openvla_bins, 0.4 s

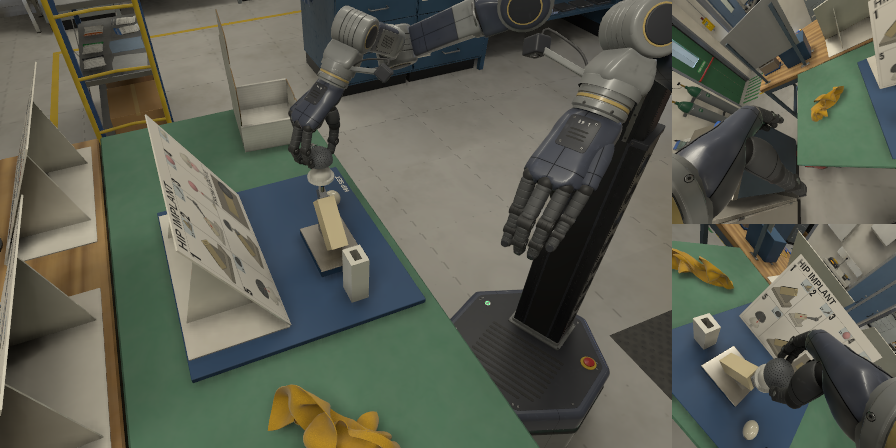R -33 -135 988, 3 74 67, -75 47 -48, 43, tips 15 17 124, 24 74 125, 6 75 125, -10 43 56, -22 42 51. L 252 -10 641, 3 74 68, 68 -51 52, 96, tips 15 12 123, 21 -106 124, 4 -106 125, -13 -107 122, -28 -104 102. Base. Camera 797, -3 -74 -67

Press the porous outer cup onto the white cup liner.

129 130 129 128 128 128 74 129 130 127 128 127 128 128 127 128 128 128 128 128 128 128 128 128 128 128 128 128 255 128 128 128 128 128 128 128 128 128 128 128 128 128 128 128 128 128 128
